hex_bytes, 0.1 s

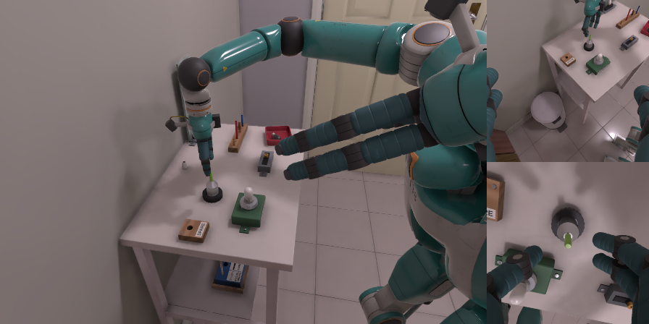R -113 465 655, 1 100 0, -13 0 99, 49, tips 0 -34 146, 12 32 146, -12 32 146. L 98 160 262, -53 61 59, 79 10 60, 126, tips 0 75 145, 12 -74 147, -12 -74 147. Base. Camera 584, -2 58 81, 100 4 0

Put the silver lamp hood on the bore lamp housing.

8008008008008008009CA800800800800800800800800800800800800800800800000800800800800800800800800800800800800
